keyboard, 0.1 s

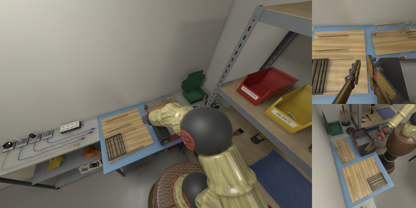R -79 782 515, -23 81 53, 91 -1 41, 19. Base. Camera 1050, 0 76 65, 100 0 0

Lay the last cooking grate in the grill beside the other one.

> a18 f8 s13
